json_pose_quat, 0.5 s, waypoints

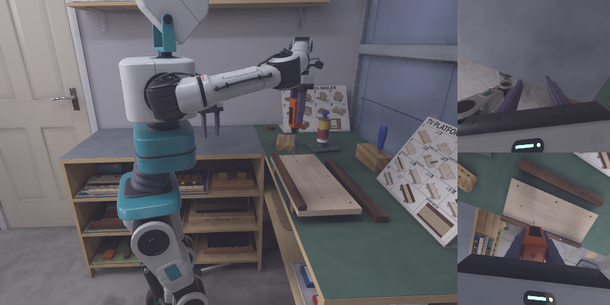R 534 -20 264, -1 0 -100, -2 -100 0, 42. L 297 419 97, 0 0 -100, 96 27 0, 60. Base. Camera -1 -962 542, 25 90 -36, 96 -28 -2
{"right": {"position": [0.534, -0.020, 0.264], "rotation": [0.000, 1.000, -0.008, -0.007], "gripper": 0.042}, "left": {"position": [0.297, 0.419, 0.097], "rotation": [0.001, -0.603, -0.798, 0.000], "gripper": 0.060}, "base": [0.000, 0.000, 0.000]}

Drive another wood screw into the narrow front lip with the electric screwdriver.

{"right": {"position": [0.493, 0.020, 0.263], "rotation": [0.001, 1.000, -0.007, -0.008], "gripper": 0.032}, "left": {"rotation": [-0.001, -0.599, -0.801, -0.001]}}
